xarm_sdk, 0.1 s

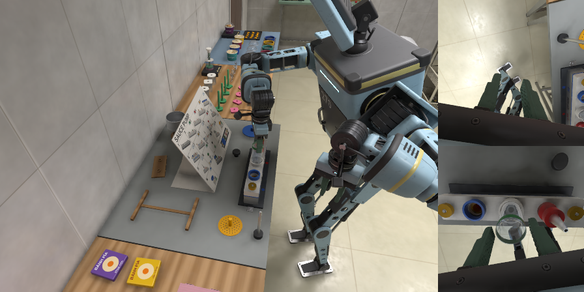R 398 42 179, 1 0 -100, -8 -100 0, 54. L 269 398 271, 0 0 -100, 72 -70 0, 32. Base. Camera 630 904 916, -7 -76 -64, -99 11 -3
right.set_servo_cartesian([398.5, 42.3, 179.1, 179.9, -0.3, -4.5])
right.set_gripper_position(417)
left.set_servo_cartesian([268.8, 397.6, 270.7, -180.0, 0.0, 45.9])
left.set_gripper_position(246)
base.move(0.0, 0.0, 0.0)

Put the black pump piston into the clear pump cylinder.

right.set_servo_cartesian([393.0, 22.1, 212.5, 179.9, -0.4, -4.5])
left.set_servo_cartesian([310.1, 385.2, 251.5, -180.0, 0.0, 46.5])
